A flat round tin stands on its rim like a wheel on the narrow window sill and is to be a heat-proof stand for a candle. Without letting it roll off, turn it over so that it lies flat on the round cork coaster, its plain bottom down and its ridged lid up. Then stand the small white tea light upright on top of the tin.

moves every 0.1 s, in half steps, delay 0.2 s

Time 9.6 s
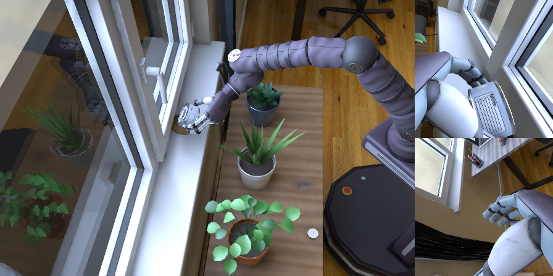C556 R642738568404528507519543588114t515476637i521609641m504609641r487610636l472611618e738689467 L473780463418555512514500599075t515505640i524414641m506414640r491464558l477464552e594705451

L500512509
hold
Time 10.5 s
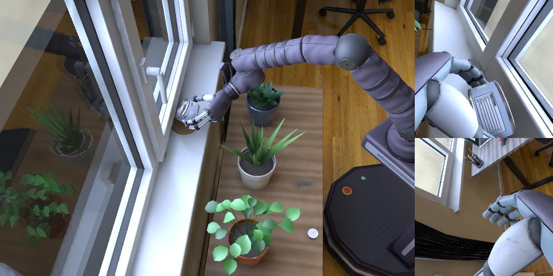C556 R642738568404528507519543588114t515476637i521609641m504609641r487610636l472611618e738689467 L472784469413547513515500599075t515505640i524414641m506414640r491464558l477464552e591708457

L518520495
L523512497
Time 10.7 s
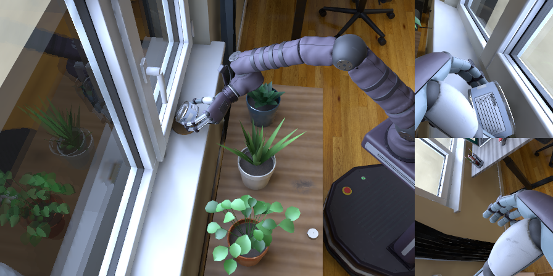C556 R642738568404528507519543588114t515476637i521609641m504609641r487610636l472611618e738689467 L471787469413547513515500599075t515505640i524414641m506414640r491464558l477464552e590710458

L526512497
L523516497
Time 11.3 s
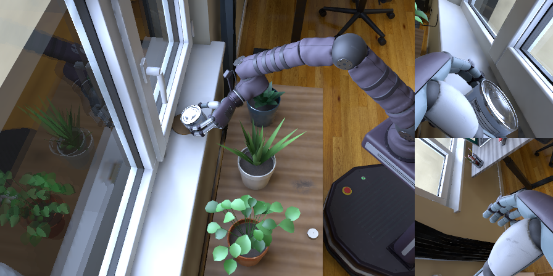C556 R642738568404528507519543588114t515476637i521609641m504609641r487610636l472611618e738689467 L476792468413547513515500599075t516504640i524415641m506414640r491464558l477464552e590710459

L514510497
hold
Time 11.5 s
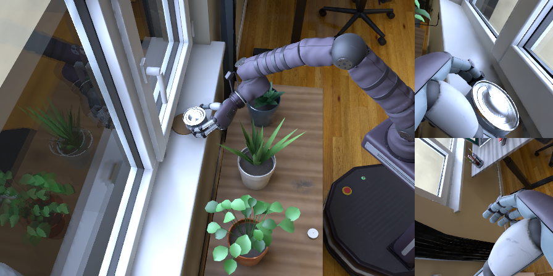C556 R642738568404528507519543588114t515476637i521609641m504609641r487610636l472611618e738689467 L478794467413547513515500599075t516504640i524415641m506414640r491464558l477464552e590710460

L506500499
L503492501t498493501
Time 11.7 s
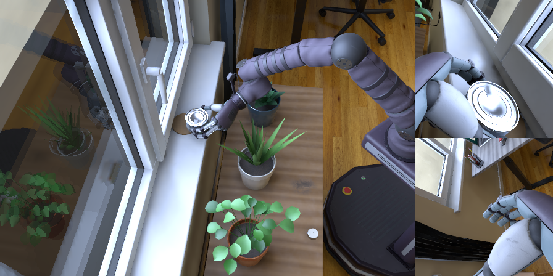C556 R642738568404528507519543588114t515476637i521609641m504609641r487610636l472611618e738689467 L478795467412547513515500599074t516504640i524415641m506414640r491464558l477464552e590710460

L496484502
L481482503
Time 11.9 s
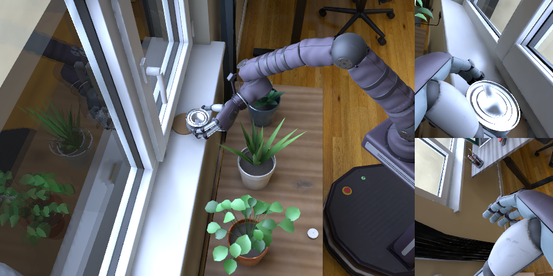C556 R642738568404528507519543588114t515476637i521609641m504609641r487610636l472611618e738689467 L478795467412547513515500599074t517504640i524415641m506414640r491464558l477464552e590710460

L466484505
L458492507
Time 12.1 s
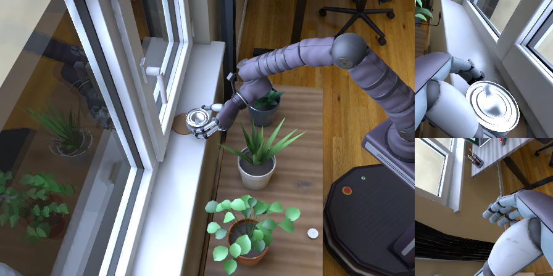C556 R642738568404528507519543588114t515476637i521609641m504609641r487610636l472611618e738689467 L478794468413547513515500599074t514504640i523415641m506414640r491464558l477464552e590710459

L460498506
L472506504
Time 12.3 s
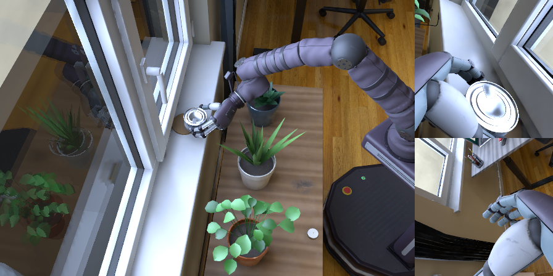C556 R642738568404528507519543588114t515476637i521609641m504609641r487610636l472611618e738689467 L474793468413547513515500599074t514504640i523415641m506414640r491464558l477464552e589711460

L486510503t502493500
hold
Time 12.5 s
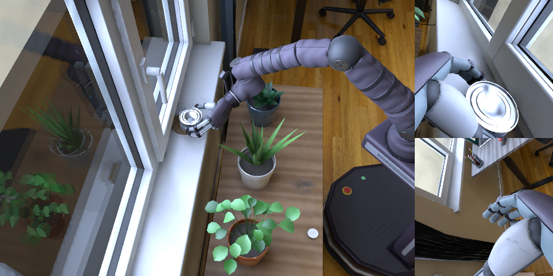C556 R642738568404528507519543588114t515476637i521609641m504609641r487610636l472611618e738689467 L471793468413547513514500599074t514504640i523415641m506414640r491464558l477464552e587714461

hold
L502500499
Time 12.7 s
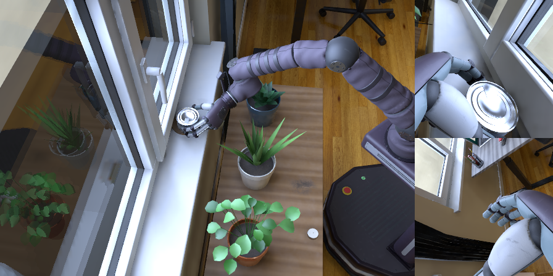C556 R642738568404528507519543588114t515476637i521609641m504609641r487610636l472611618e738689467 L469795469413547513514500599074t515504640i523415641m506414640r491464558l477464552e586714461

hold
hold
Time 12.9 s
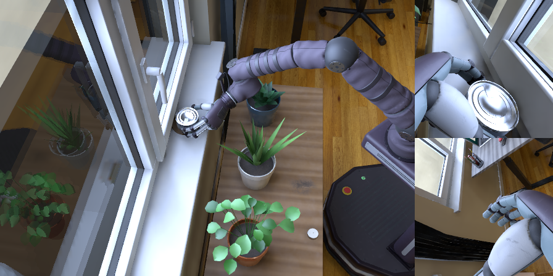C556 R642738568404528507519543588114t515476637i521609641m504609641r487610636l472611618e738689467 L469795469413547513515500599074t516504640i524415641m506414640r491464558l477464552e586715461

hold
Lt500497500i500501500m500502500
Lt499500500i499500500m500501500
Lt500502500i500498500m500498500
Lt500504500i500496500m500495500
Lt500507500i500491500m500492500r500501503l500501503
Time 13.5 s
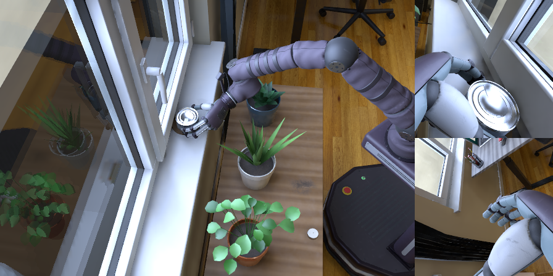C556 R642738568404528507519543588114t515476637i521609641m504609641r487610636l472611618e738689467 L469795469413547513515500599076t516505640i523414641m506413640r491464558l477464552e586715461

Lt499505500r500503507l501502505
Lt499502500r500504508l501502505
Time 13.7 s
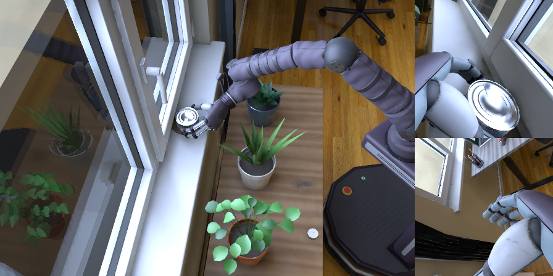C556 R642738568404528507519543588114t515476637i521609641m504609641r487610636l472611618e738689467 L469795469413547513515500599084t516509640i524410641m506409640r491464558l477465552e586715461

Lr500502508l500501506
L508492498t500504500i500495500m500495500l500501505
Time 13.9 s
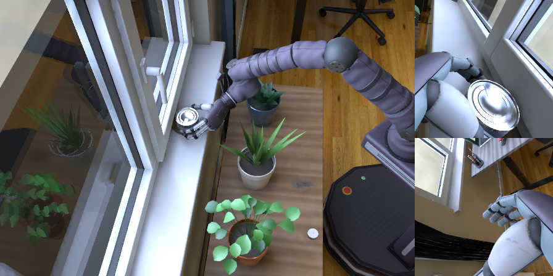C556 R642738568404528507519543588114t515476637i521609641m504609641r487610636l472611618e738689467 L469795469413547513515500599091t515511640i523406641m506406640r491467564l477466556e586715461

L515480499r500500503l500502504
L531458495l501501502
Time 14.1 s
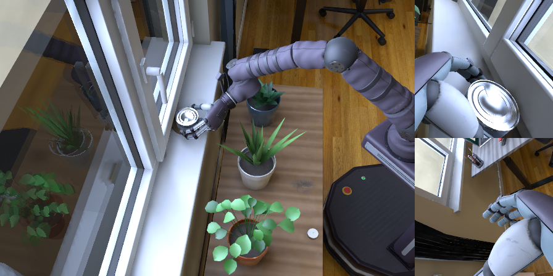C556 R642738568404528507519543588114t515476637i521609641m504609641r487610636l472611618e738689467 L469795469413547513515500599091t515511640i523405641m506405640r491468568l477467559e586715461

L549432489500498500500t500501500l500501501
L567414482500492496500r500500501l500500501
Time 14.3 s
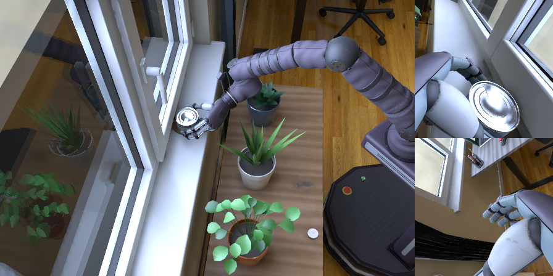C556 R642738568404528507519543588114t515476637i521609641m504609641r487610636l472611618e738689467 L470794469413547513515500599099t515515640i523401641m506401640r491468569l477468562e587714461

L582404476501486493500
L594404467501478488500
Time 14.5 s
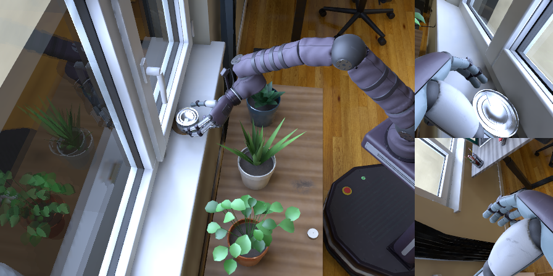C556 R642738568404528507519543588114t515476637i521609641m504609641r487610636l472611618e738689467 L476786467413547512513500599100t515515640i523401641m506401640r491468570l478468562e592707457

L601408459501472486500
L604418453501466481500
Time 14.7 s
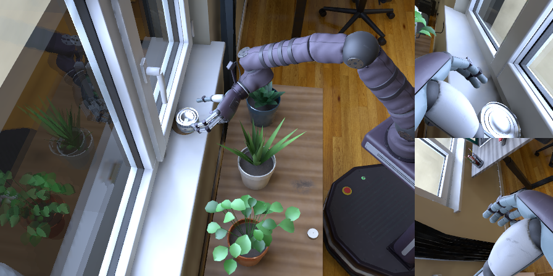C556 R642738568404528507519543588114t515476637i521609641m504609641r487610636l472611618e738689467 L482780465413549508510500600100t515515640i523401641m506401640r491468570l478468563e595704454

L608430448502462478500
L612444446502460474500t500488500i500511500m500512500
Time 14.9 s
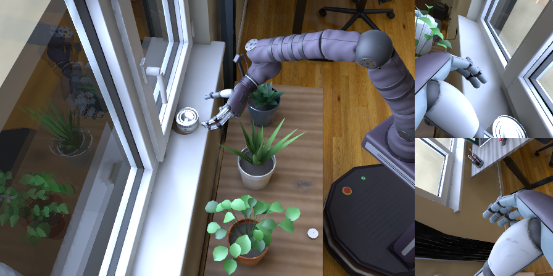C556 R642738568404528507519543588114t515476637i521609641m504609641r487610636l472611618e738689467 L493771460416554499498499600100t515515640i523401641m506401640r491468570l478468563e604696446

L618454445505460472500
L623464445507462471500t500490499i500511499m500512500
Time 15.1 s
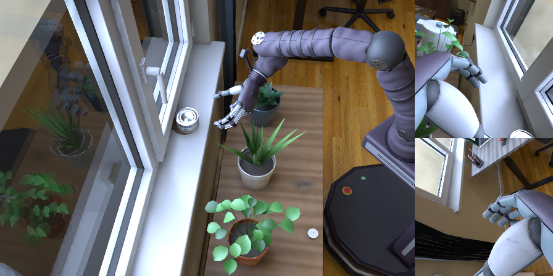C556 R642738568404528507519543588114t515476637i521609641m504609641r487610636l472611618e738689467 L502766455420560490487499599094t515513640i523403641m506403640r491468570l478468563e609694441

L625472446509464470500t500491499i500511499m500512500
L626482448511466469500t500498500i500501500m500501500
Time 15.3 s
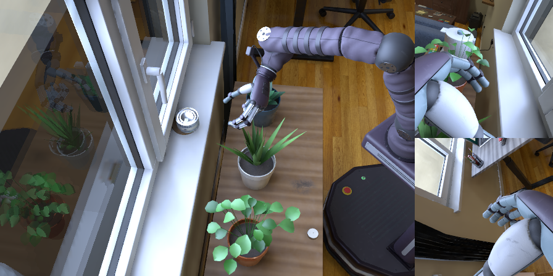C556 R642738568404528507519543588114t515476637i521609641m504609641r487610636l472611618e738689467 L513763450427566483476498597076t515504640i523412641m506413640r491468570l478468563e613691436

L626490448511468469500t500494501i500502501m500502500r500500498l500500498
L625504446512470471500t500497500i500505500m500504500r501500500l501500500
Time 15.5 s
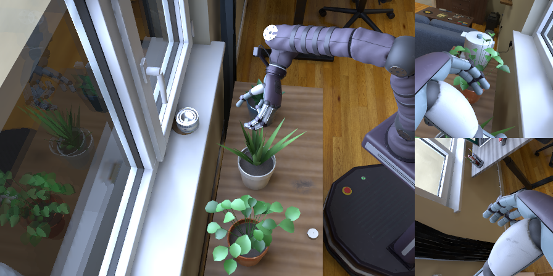C556 R642738568404528507519543588114t515476637i521609641m504609641r487610636l472611618e738689467 L521762447433571479468498595067t515500639i523417640m506418640r491468570l478468563e615691434

L621518442511472474500i500505500m500505500l500500501
L616538437510474476500t500498500i500505500m500504500r500500501l500500501
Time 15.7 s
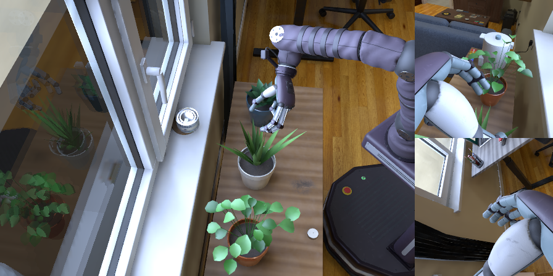C556 R642738568404528507519543588114t515476637i521609641m504609641r487610636l472611618e738689467 L535762441443579476458498591064t515497640i523418641m506418640r491468569l478468562e621689426

L608556435509476479500t500501500i501500500m500501500
L598572433508480482500t500496500i500502499m500502499r500500499l500500499
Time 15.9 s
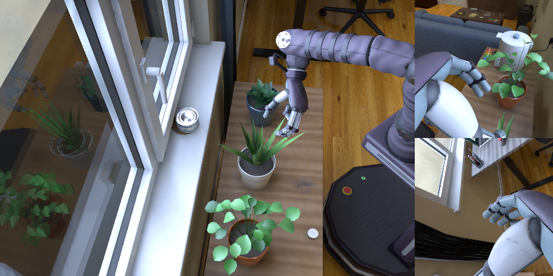C556 R642738568404528507519543588114t515476637i521609641m504609641r487610636l472611618e738689467 L545764436451583474451498587060t515496640i523421641m506422640r492468570l478468563e626689421

L586584433506482485500t500498500i500501500m500501500r500501500l500501500
L580592434505484488500t500498500i500502500m500502500r500500499l500500499
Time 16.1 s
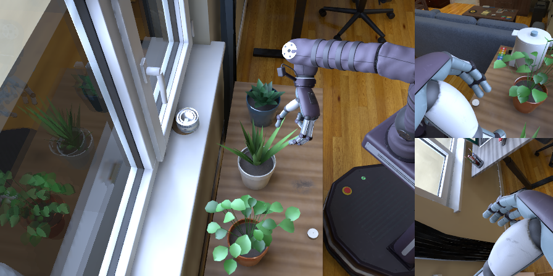C556 R642738568404528507519543588114t515476637i521609641m504609641r487610636l472611618e738689467 L554771430456586474446498584059t515496640i524422640m506422640r491468570l478468562e629689417

L572600436504486491500t500501500i500499501m500499501r500500501l500500501
L566606437504488491500t499500500i500500501
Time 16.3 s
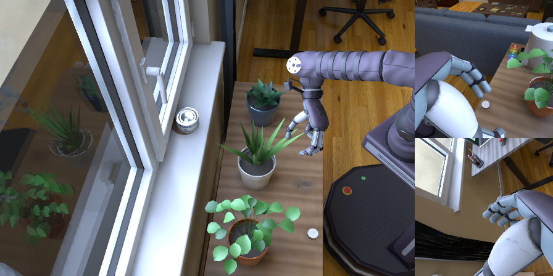C556 R642738568404528507519543588114t515476637i521609641m504609641r487610636l472611618e738689467 L561779424461588473442499581056t515494640i524423640m506423640r491468570l478469562e631689415

L559610436503490494500i500499500m500499500
L554612439503492496500i500501500
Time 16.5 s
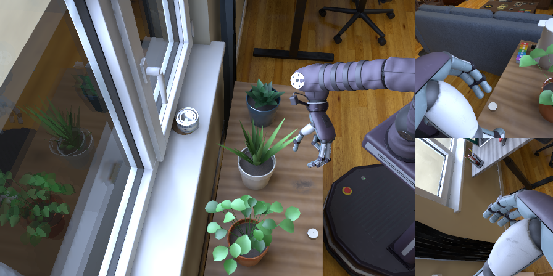C556 R642737568404528507519543588114t515476637i521609641m504609641r487610636l472611618e738689467 L567788419464589472439500579057t515494640i524422641m506423641r491468570l478469563e632689414

L551614438503492496500
L549614439501492497500
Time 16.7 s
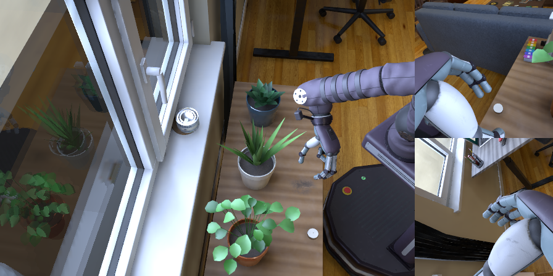C556 R642737568404528507519543588114t515476637i521609641m504609641r487610636l472611618e738689467 L572798413466590472437500577056t515494640i524422641m506422640r491468570l478469563e630689415

L547616440501494497500
L543618440501494497500
